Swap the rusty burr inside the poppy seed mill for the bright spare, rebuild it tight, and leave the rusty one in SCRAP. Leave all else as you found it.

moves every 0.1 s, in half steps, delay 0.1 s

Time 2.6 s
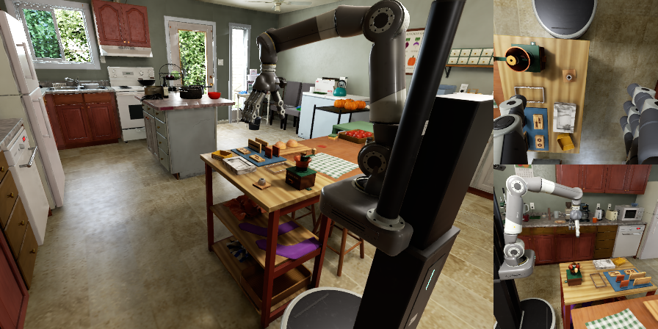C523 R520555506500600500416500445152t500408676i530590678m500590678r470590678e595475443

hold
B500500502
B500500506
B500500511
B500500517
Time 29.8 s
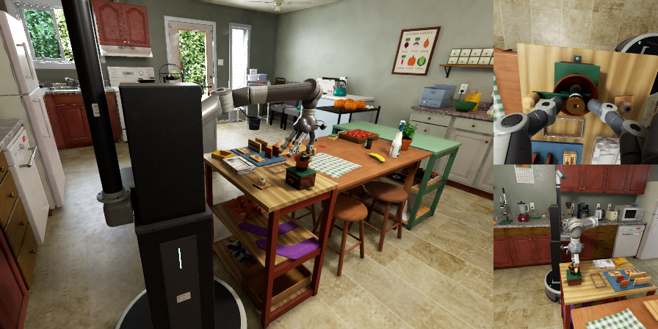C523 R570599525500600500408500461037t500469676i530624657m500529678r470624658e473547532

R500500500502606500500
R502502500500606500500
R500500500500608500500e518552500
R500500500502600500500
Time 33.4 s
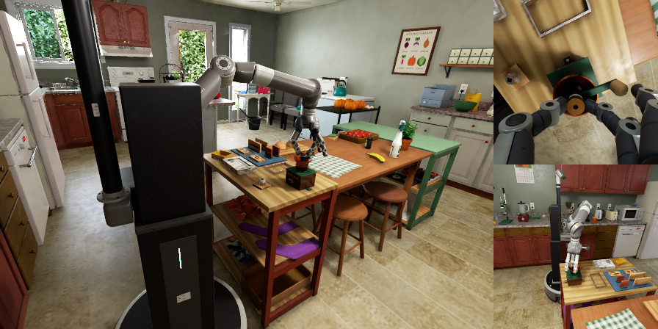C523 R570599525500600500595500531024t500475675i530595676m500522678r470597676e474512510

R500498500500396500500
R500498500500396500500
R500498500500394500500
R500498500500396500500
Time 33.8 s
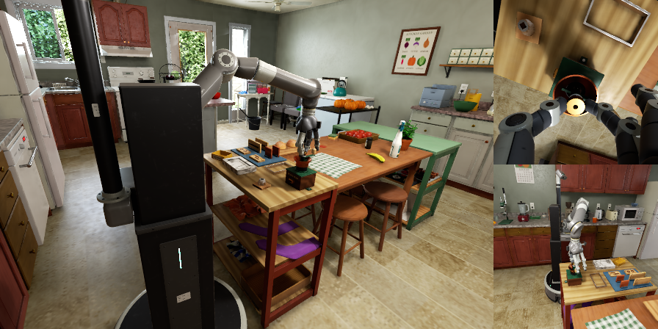C523 R570599525500600500542500591024t500475675i530595676m500522678r470597676e476507503

R500498500500396500500
R500498500500394500500e511490476
R500498500500394500500
R500498500500396500500
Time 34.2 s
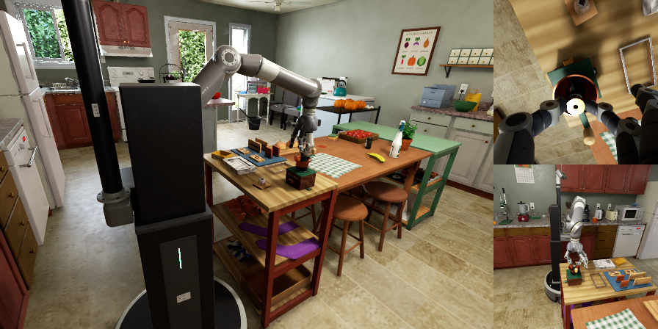C523 R570599525500600500463500593024t500475675i530595676m500522678r470597676e479504496

R500498500500404500500
R500498500500440500500
R500498500500480500500
hold
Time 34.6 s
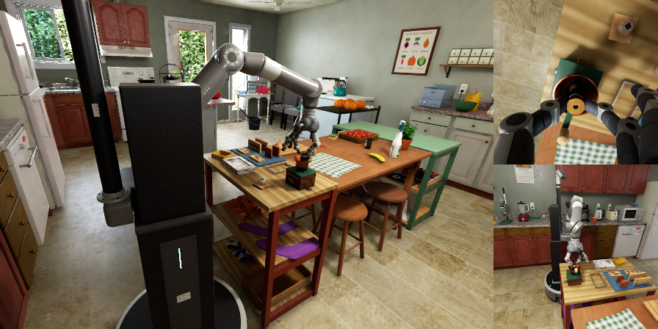C523 R570599525500600500425500566024t500475675i530595676m500522678r470597676e481503493

hold
Rt500507498m500489496
Rt500499500m500499500
R500498500500502500500t500498500m500501500
R500500500500510500500t500497500m500502500
R500500500500548500500t500497500m500503500
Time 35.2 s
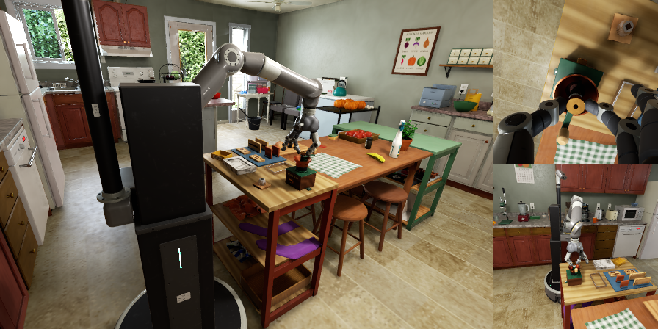C523 R570599525500600501426500567028t500473676i530595676m500524678r470597676e481503493

R498500500498588500500t500496500i500508496m500505500r500508496
R498500500498606500500i500518490r500516490
R500500500500608500500i500520488r500516490
R500500498500608500500i500518488r500516489e484514534
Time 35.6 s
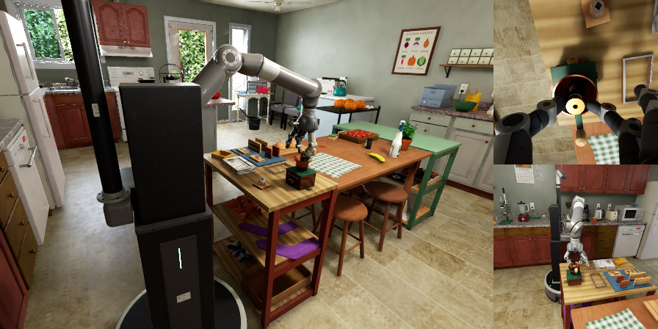C523 R570599525500600500483500599036t500470676i530607670m500529678r470607670e478505498

R500500498500608500500t500499500i500513490r500513490
R498500502500606500500i500509493r500510492
R500500500500606500500r500506495
R500500498500608500500i500503498r500504497
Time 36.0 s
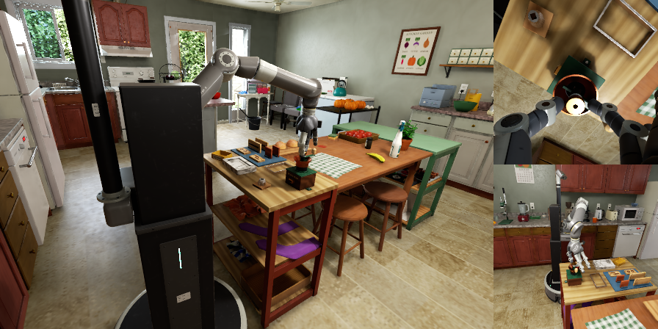C523 R570599525500600500562500579038t500469676i530623658m500529678r470622659e476508506

R498500500500608500500e487526536
R500500500500606500500
R500500500500606500500
R500500500500608500500
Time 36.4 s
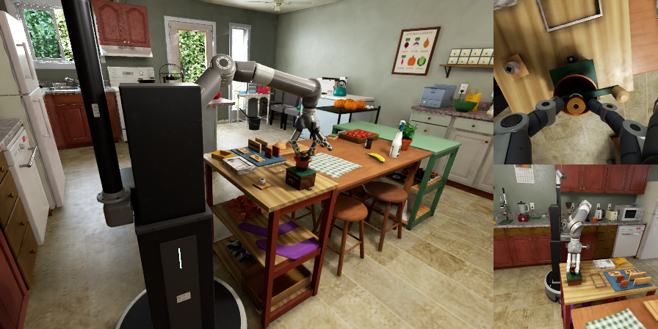C523 R570599525500600500600500507038t500469676i530623658m500530678r470625657e473514513

R500500500500608500500i500502498
R500500500500606500500e493540535
R500502498500606500500
R498502500500606500500
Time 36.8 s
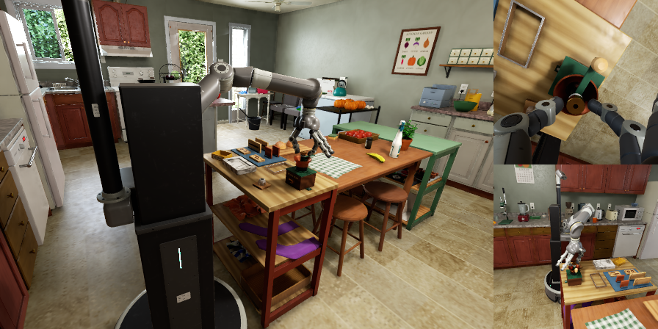C523 R570599525500600500572500431038t500469676i530623659m500530678r470625657e472523521

R500500500500608500500
R500500500500608500500e500548528
R500500500500606500500
R500500500500606500500
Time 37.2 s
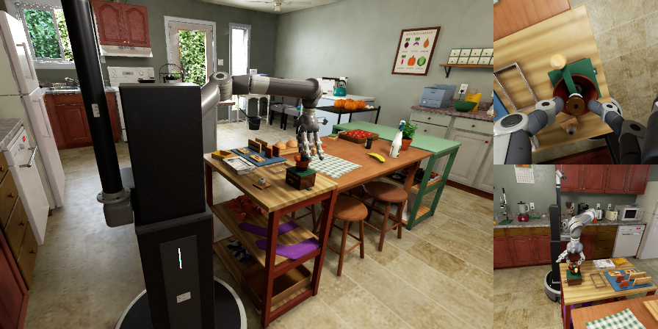C523 R570599525500600500497500400038t500469676i530623659m500530678r470625657e471532527

R500500500500606500500e507554521
R500502500500606500500
R500502500500608500500
R500500498500608500500
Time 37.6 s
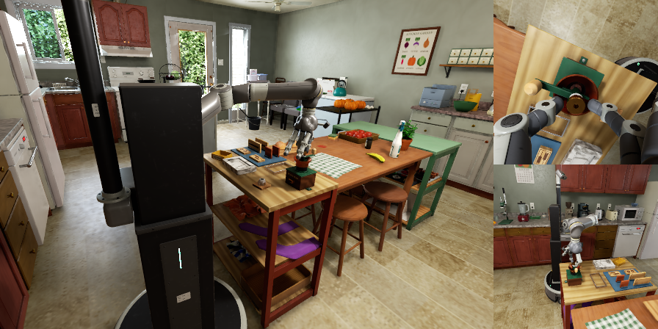C523 R570599525500600500424500434038t500469676i530623659m500530678r470625657e472544531

R500500498502606500500
R500500500502606500500e515554506
R500500500500608502500
R500502500500608502500
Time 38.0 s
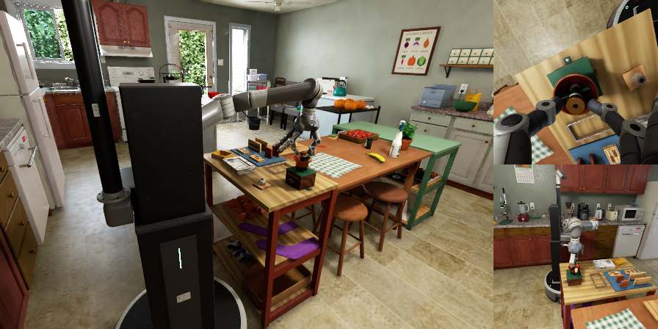C523 R570599525500600500401500512038t500469676i530623659m500530678r470625657e475556532

R500500498500598500500
R500500498500560500500
hold
R500500500502502500500
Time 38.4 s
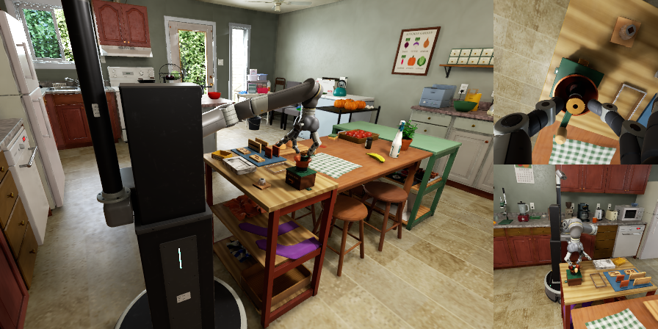C523 R570599525500600500424500565038t500469676i530623659m500530678r470625657e477562532

hold
hold
R500500500500498500500t500504500i500502498m500495500
Rt500505500
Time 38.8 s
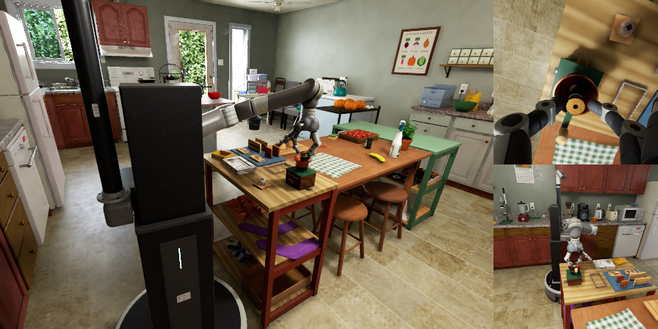C523 R570599525500600500424500565038t500469676i530623659m500529678r470625657e477562532

R500498500500498500500t500505500m500495500
R500498500500494500500t500505500m500494500
R500500500500482500500t500505500m500495500
R500500500500464500500t500502499m500495498e496490501
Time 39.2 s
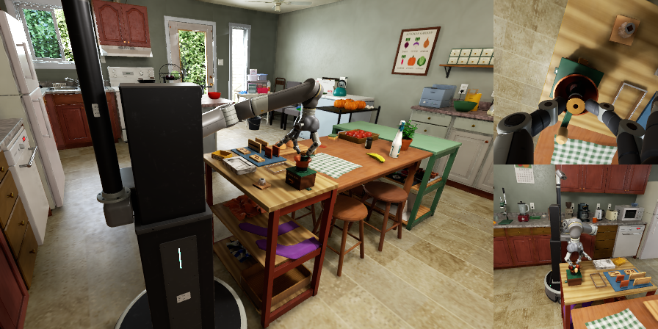C523 R570599525500600500421500562027t500474676i530622659m500524679r470625657e476560532

R500500500500434500500t500507497i500499500m500488495r500497503
R500500500500408500500t500512495i500496504m500480492r500493506
R500498500500398500500t500514495i500493506m500478491r500491508
R500498500498396500500i500493505m500478492r500492506e487452496
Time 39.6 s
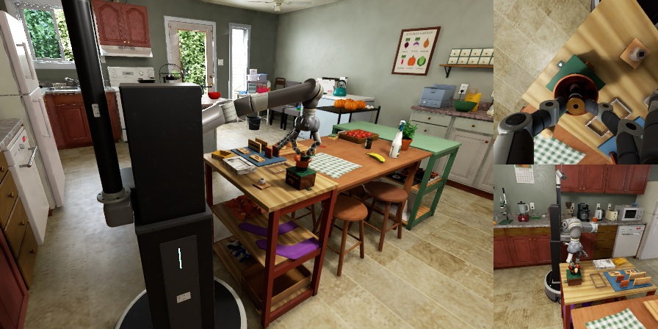C523 R570599525500600501401500510024t500475675i530618663m500523678r470621661e474552532

R500498500500394498500i500493505r500492506
R500498500500394498500i500493505r500493505
R500498498500396500500i500493505r500497502e490450487
R500498500500396500500
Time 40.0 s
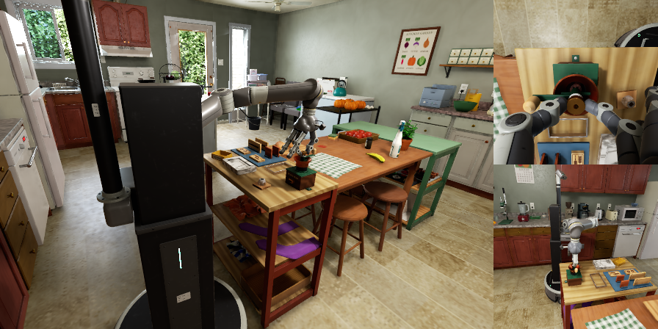C523 R570599525500600500425500434024t500475675i530610669m500523678r470608671e472540530

R500498500500396500500i500498501
R500498500500396498500e496456482
R500498500500396498500
R500498500500394500500i500498501
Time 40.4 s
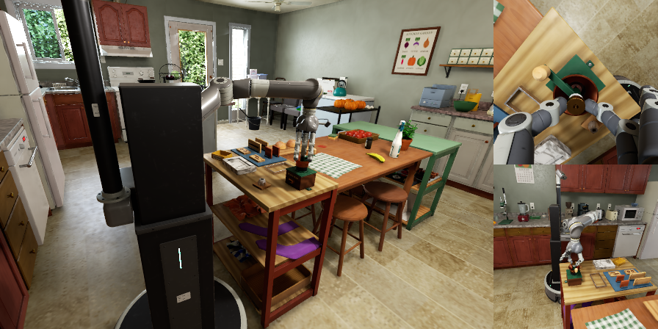C523 R570599525500600500495500400024t500475675i530606671m500523678r470605672e471530525

R500498500500394500500e503458475
R500498500500396500500i500496502
R500498500500396500500
R500498500502394500500i500497502
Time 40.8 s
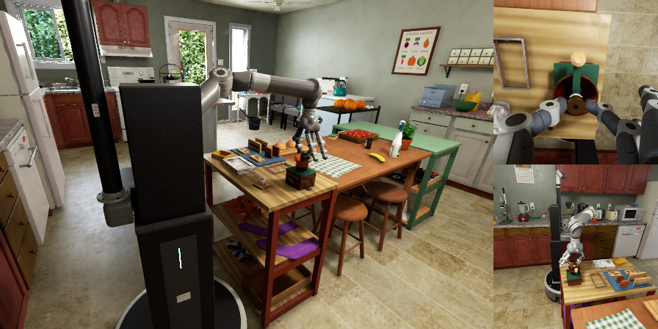C523 R570599525500600499570500428024t500475675i530603673m500522678r470605672e472520519

R500498500500396500500i500497502
R500498500500396500500e506472473
R500498500500396500500i500500499
R500498500500394500500
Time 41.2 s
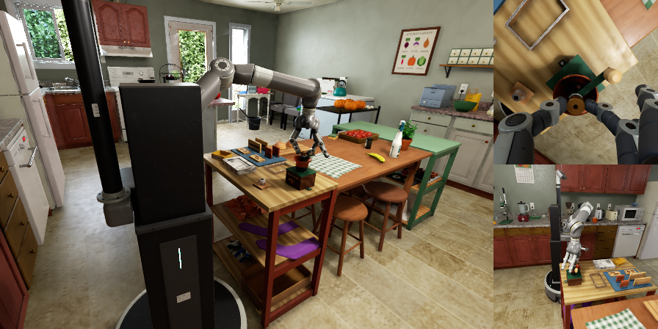C523 R570599525500600500600500501024t500475675i530600675m500522678r470605672e473513512

R500498500500394500500i500500499
R500498500500396500500i500496502
R500498500500396500500i500494503
R500498500500394500500
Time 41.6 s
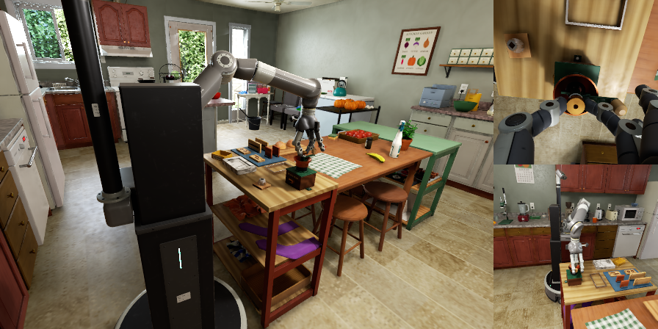C523 R570599525501600500568500574024t500475675i530598675m500522678r470605672e476507504

R500498500500396500500e511488474
R498498500498396500500
R500498500498394500500
R500498500500394500500
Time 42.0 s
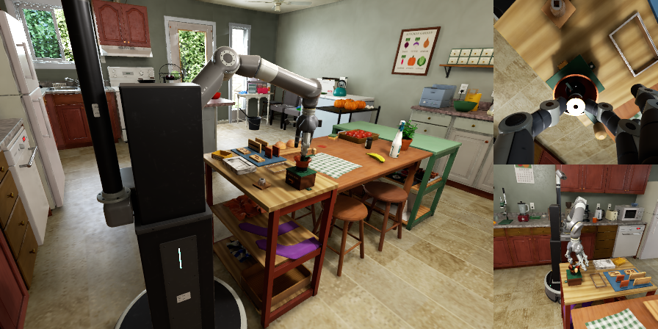C523 R570599525501600500493500600024t500475675i530595676m500522678r470605672e478504498

R500498500500396500500
R500498500500402500500
R500498500500440500500
hold
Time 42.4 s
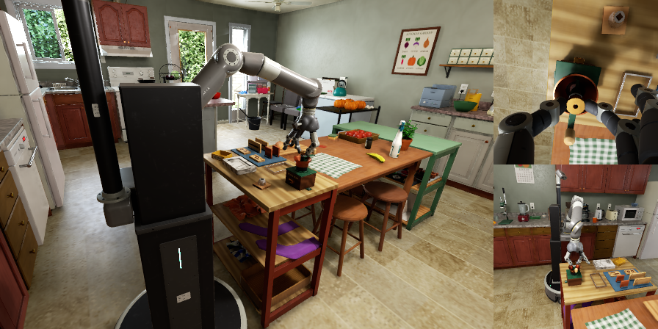C523 R570599525500600500427500568024t500475675i530595676m500522678r470605672e481503492

R500498500500498500500
hold
hold
hold
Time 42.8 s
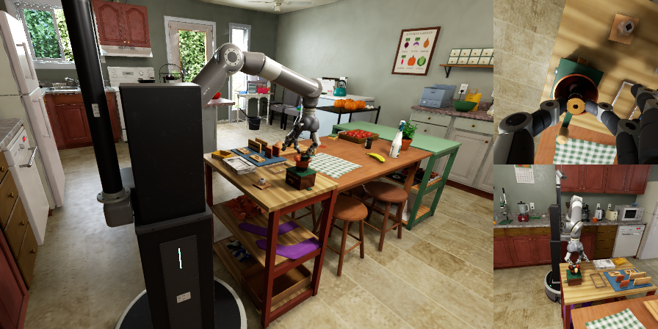C523 R570599525500600500425500566024t500475675i530595676m500522678r470605672e481503492

hold
hold
R500498498
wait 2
Rt500507498m500489496r500501499
R500498500500502500500t500499500m500499500r500501500
Rt500498500m500501500
R500498500500510500500t500497500m500502500r500502499
R500498498500548500500t500497500m500503500
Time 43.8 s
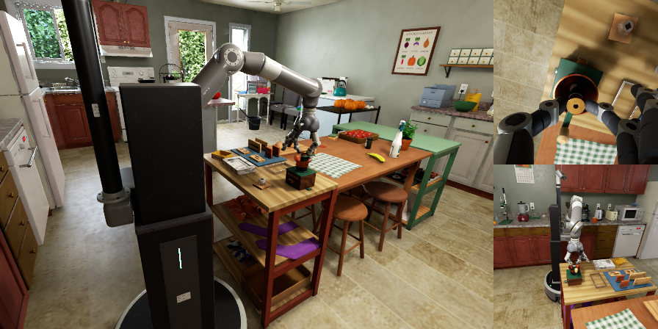C523 R570599525500600500426500567028t500473676i530595676m500524678r470605672e481503492

R498500500500588500500t500496500i500502499m500504500r500501500
R498500502500606500500t500498500m500504500r500501499e486512534
R500500500500608500500i500507497r500504497
R500500500500608500500t500499500i500516491m500501500r500507495
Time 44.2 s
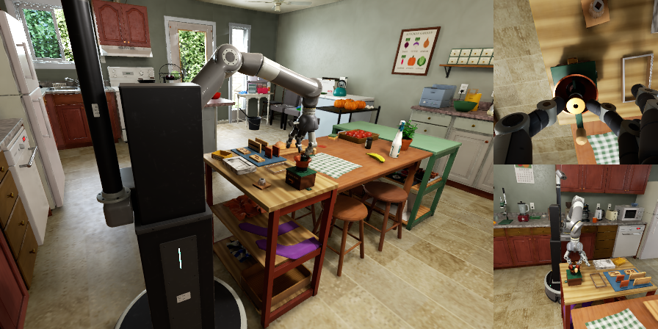C523 R570598525500600500483500599036t500470676i530596676m500529678r470604673e478505498

R498500498500608500500i500518489r500515489
R498500500500606500500i500516489r500513490
R500498500500606500500t500499500i500514489e489522536
R500500500500608500500i500510492r500514489
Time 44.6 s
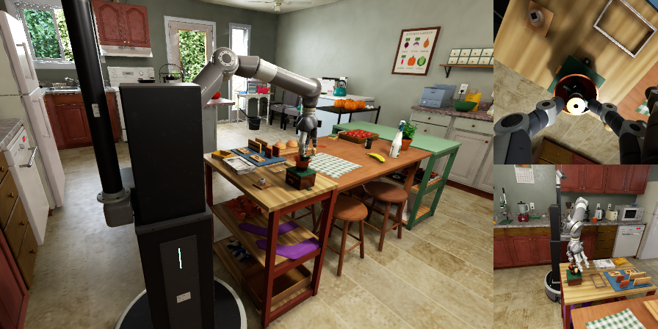C523 R570598525500600500562500579037t500469676i530615664m500529678r470612667e475508505

R500500502500608500500i500507495
R500500500500608500500
R500500498500606500500i500501499r500505496
R498500500500606500500r500504497e493530535
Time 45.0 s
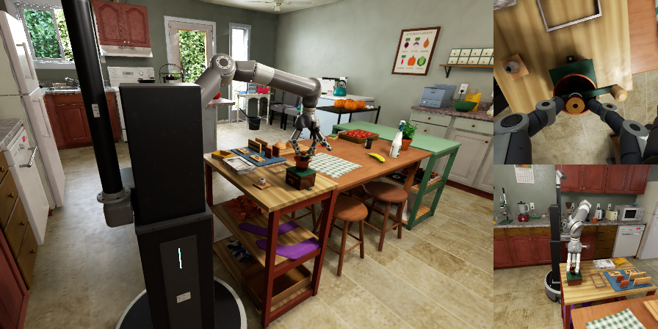C523 R570598525500600500600500507037t500469676i530624657m500529678r470622659e473514513

R498500500500608500500r500502498
R500500500502608500500
R500500498502606500500e496540531
R500500500500606500500r500502498
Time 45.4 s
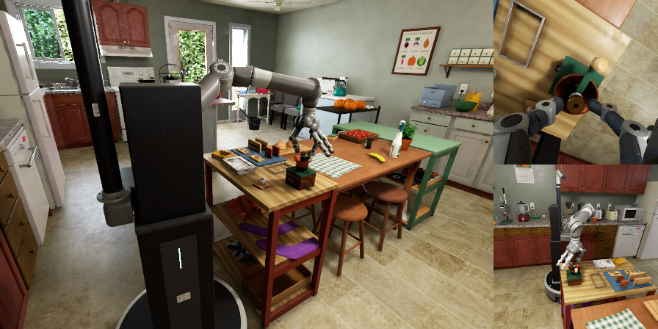C523 R570598525500600500572500431037t500469676i530624657m500529678r470623659e472522520

R500500502500608500500r500503497
R500500500500606500500
R500500498500606500500e502550528
R500500500500608500500
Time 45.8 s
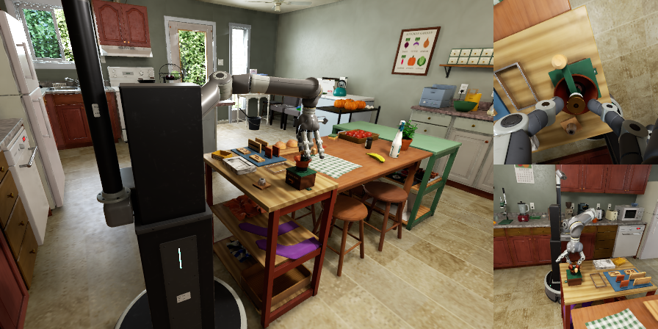C523 R570598525500600500498500400037t500469676i530624657m500529678r470622659e471532526

R500502502500608500500
R500500498500606500500
R500500498500606500500e510552515
R500500500500606500500
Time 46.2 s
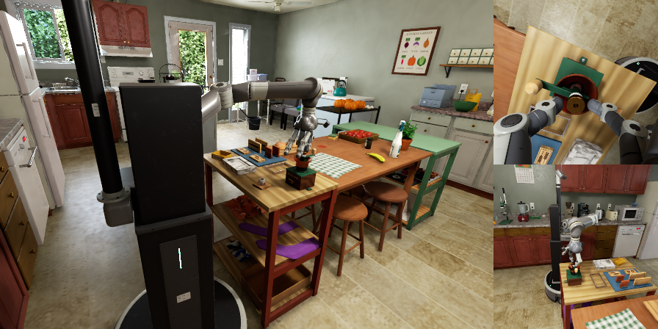C523 R570598525500600500424500434037t500469676i530624657m500529678r470622659e472543531

R500502500502606500500
R500500498502608502500e515552504
R500500498500608502500
R500500500500606500500
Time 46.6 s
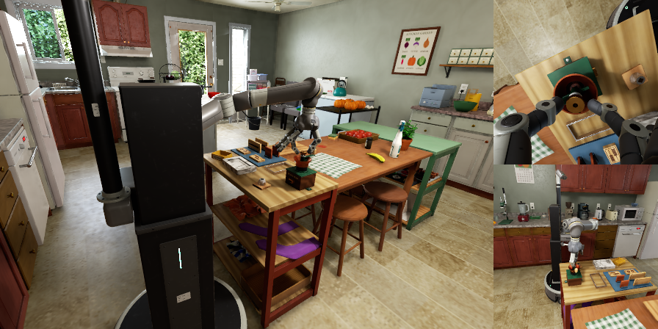C523 R570598525500600500401500512037t500469676i530624657m500529678r470622659e475555532

R500500500500598500500
R500500498500562500500
hold
hold
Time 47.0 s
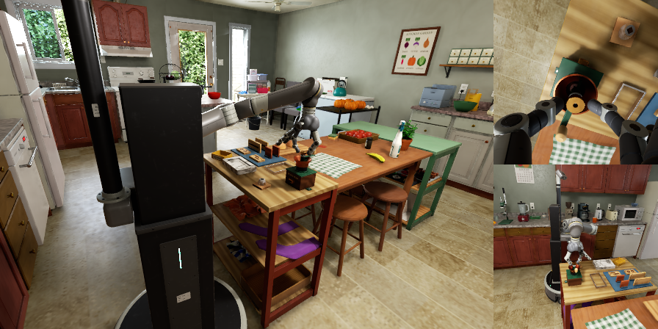C523 R570598525500600500424501565037t500469676i530624657m500529678r470622659e477561532

hold
Rt500504500m500495500r500502498
Rt500505500m500494500
R500500500500498500500m500494500
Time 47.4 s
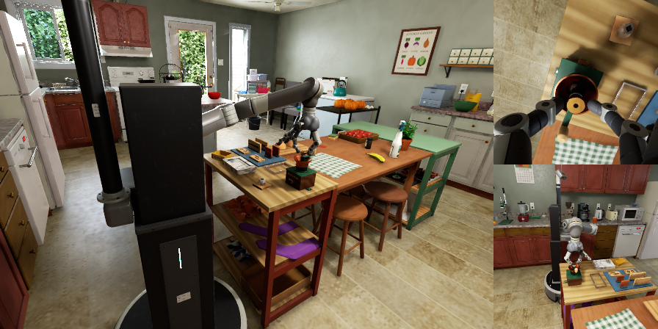C523 R570598525500600500424500565034t500470676i530624657m500527678r470622660e477561532

R500500500500494500500t500505500m500494500r500503497
R500500500500482500500t500505500m500499499
R500498500500464500500t500502499m500495498e498488500
R500500500500434500500t500506498i500496504m500488496r500501499
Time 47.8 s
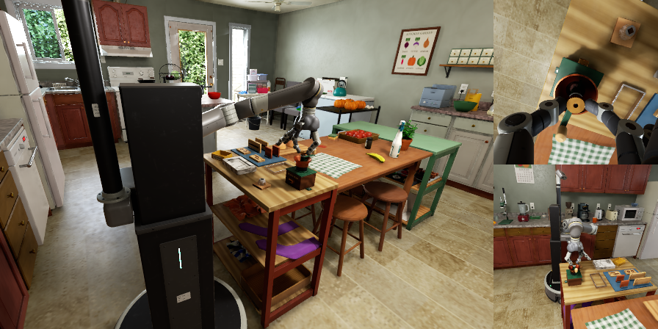C523 R570598525500600500417500556027t500474676i530624657m500524679r470621660e476559532

R500500500500408500500t500511496i500493506m500480493r500497502
R498498500500398500500t500512496i500493506m500478492r500494505
R500498500500396500500t500513496i500492506r500493505e489448493
R500498500500394500500i500492506m500479492r500495503
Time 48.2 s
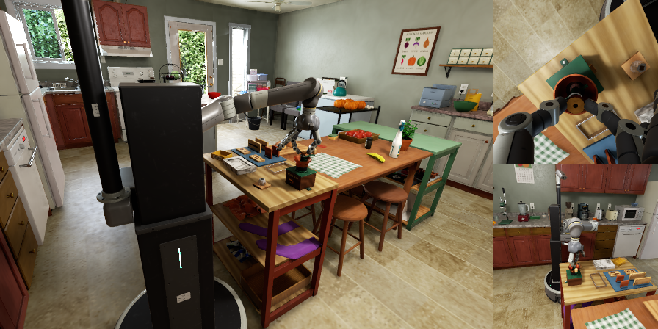C523 R570598525500600500400500490024t500475676i530618663m500522678r470614666e474548531

R500498500500394500500i500492506r500496503
R500498500500396500500i500492505r500493504e492454489
R500498500500396498500i500492505r500493504
R500498500500396498500i500492505r500496502
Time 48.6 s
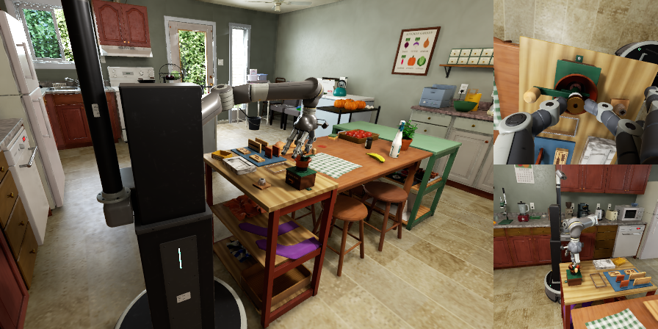C523 R570598525499600500439500421024t500475676i530608670m500522678r470607671e472537529

R500498500500394500500i500492504r500495502
R500498500500394500500r500495503e499456478
R500498500500396500500i500496502r500494503
R500498500500396500500i500495502r500495502
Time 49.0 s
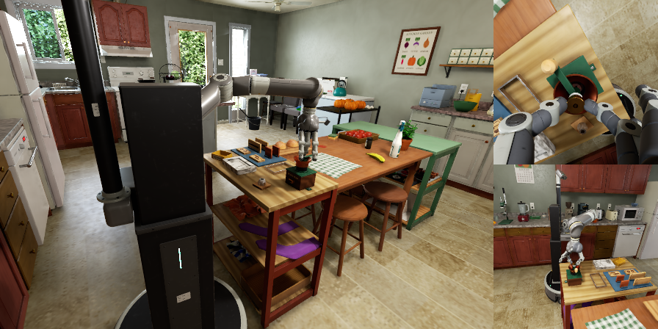C523 R570598525500600500516500401024t500475676i530599674m500522678r470601674e472527523

R500498500500396500500
R498498500500396500500t500513495r500497501e500462472
R498498500500396500500
R500498500500394500500
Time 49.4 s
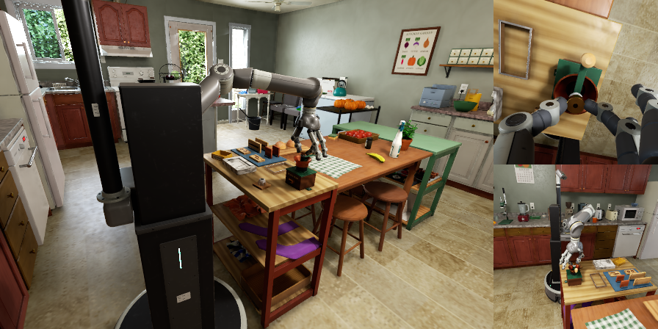C523 R570598525500600499583500444024t500475676i530595676m500522678r470596676e472518517

R500498500500394500500
R500498498500396500500e506472471
R500498498500396500500
R500498500500396500500
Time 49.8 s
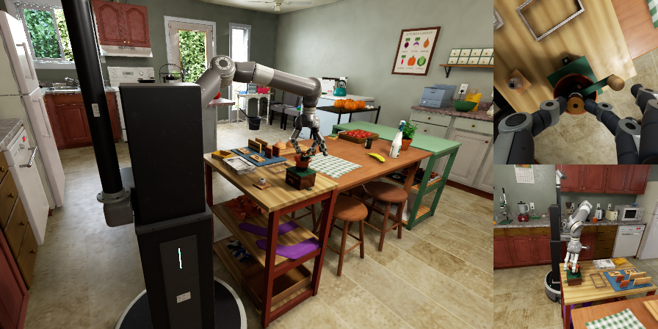C523 R570598525500600500598500522024t500475675i530595676m500522678r470595676e474511509

R500498498500396500500
R500498500500394500500
R500498500500394502500e510486472
R500498500500396502500
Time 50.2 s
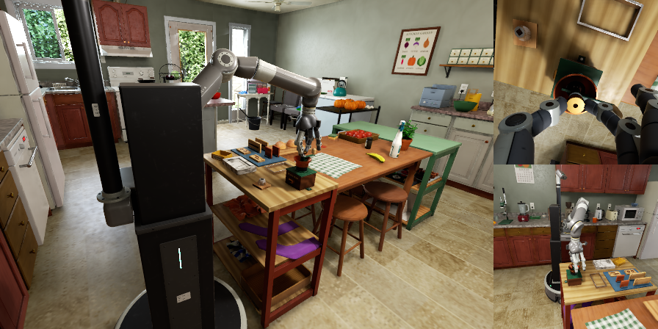C523 R570598525500600500551500586024t500475675i530595676m500522678r470595676e476506502

R500498500500396500500
R500498498500394500500
R500498498500396500500
R500498500500396500500
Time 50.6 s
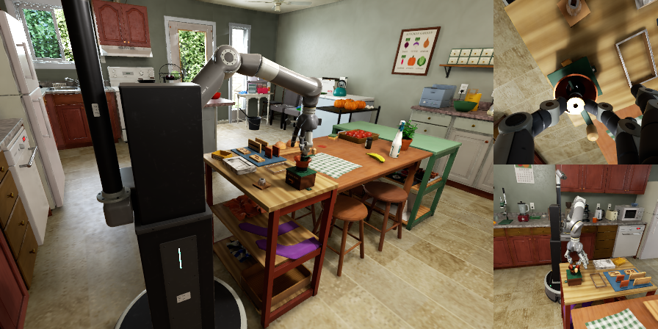C523 R570598525500600500473500596024t500475675i530595676m500522678r470595676e479503496

R500498500500402500500
R500496500500440500500
R500494500500480500500
R500494500
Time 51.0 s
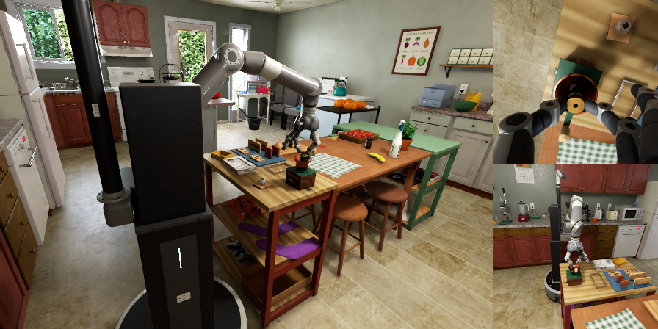C523 R570598525500600500425500566024t500475675i530595676m500522678r470595676e481502492

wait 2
Rt500506498m500489497
R500494500500502500500t500501500m500499500
Rt500498500m500501500
R500496500500510500500t500497500m500502500
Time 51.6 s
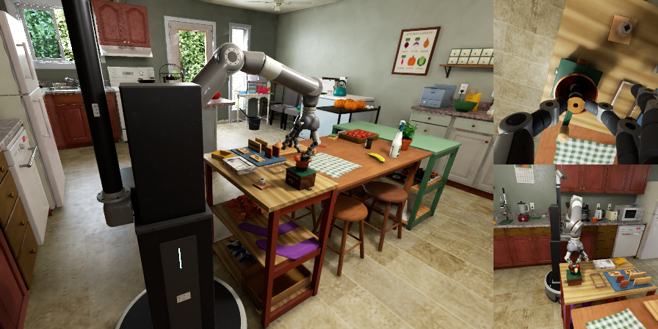C523 R570597525500600500425500566027t500474676i530595676m500524679r470595676e481502492

R498498500500548500500t500496499m500503499
R498502498500588500500t500495500i500509496m500505499r500508496e486508528
R498502498500606500500t500497500i500517491r500519490
R500502500500608500500i500517490r500520488
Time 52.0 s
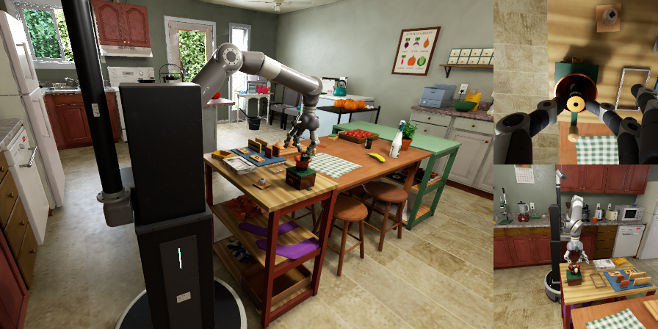C523 R570597525500600500463500593035t500470675i530599674m500528678r470599674e478503497

R500502500500608500500i500516489m500501500r500516489
R500500500500608500500i500514489r500510492
R498500500500608500500t500499500i500511492r500509493
R500500500500608500500i500507494r500506495
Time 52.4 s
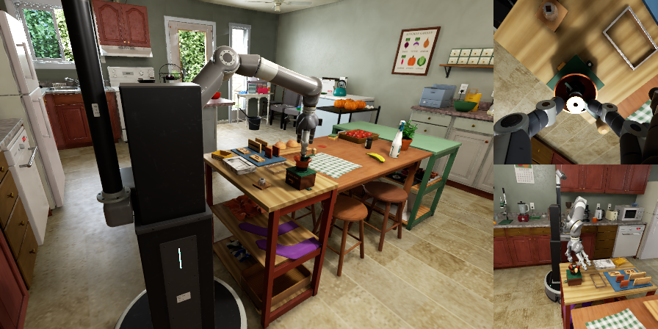C523 R570597525500600500544500590037t500469675i530619661m500530678r470619661e476506503

R500502500500608500500e489524538
R500502500500608500500r500501499
R498500500500606500500r500503497
R500500498500606500500i500503497
